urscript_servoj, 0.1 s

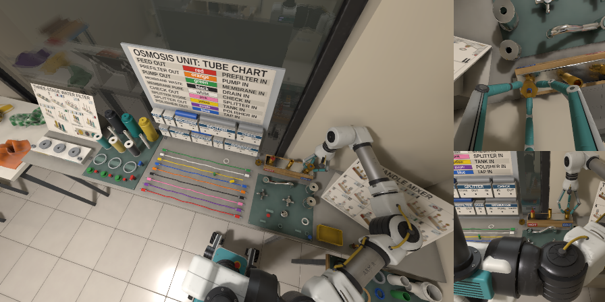R joints 94 42 -86 69 -92 93 153, 659 -244 85, 2 0 -100, 57 82 2, 35, tips 0 -24 199, 21 12 200, -21 12 200. Torso joints 307. Base. Camera 102 16 971, 47 19 -86, 36 -93 -1
servoj([1.6460, 0.7284, -1.4932, 1.2095, -1.6088, 1.6250, 2.6629])
rq_move(204)
set_thumb([0.000, -0.024, 0.199])
set_index([0.021, 0.012, 0.200])
set_middle([-0.021, 0.012, 0.200])
set_torso([0.307])
set_base([0.000, 0.000, 0.0000])

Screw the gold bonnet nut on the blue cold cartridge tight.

servoj([1.6446, 0.7311, -1.4920, 1.2126, -1.6102, 1.6228, 2.1576])
rq_move(196)
set_thumb([0.000, -0.028, 0.199])
set_index([0.024, 0.014, 0.200])
set_middle([-0.024, 0.013, 0.200])
set_base([0.000, 0.000, 0.0001])
